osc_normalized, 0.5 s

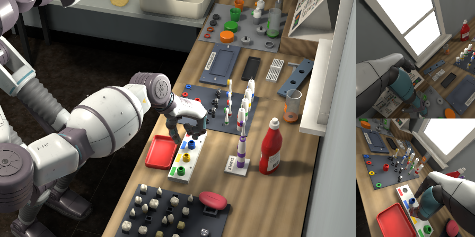R 612 79 62, -3 -4 -100, 62 78 -5, 18, tips 21 31 153, 23 85 155, 8 54 92. L 513 653 317, 0 0 -100, -100 0 0, 119, tips 21 13 152, 30 -130 154, 6 -130 154. Camera 1278 -934 1269, -41 60 -68, 83 55 -2

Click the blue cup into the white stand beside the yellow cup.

[-0.037, -0.043, -0.065, 0.000, 0.000, 0.000, 0.70, 0.000, 0.000, 0.000, 0.000, 0.000, 0.000, 0.000, 0.000, 0.000, 0.000, 0.000, 0.000, 0.000, 0.000, 0.000, -1.00, 0.000, 0.000, 0.000, 0.000, 0.000, 0.000, 0.000, 0.000, 0.000]
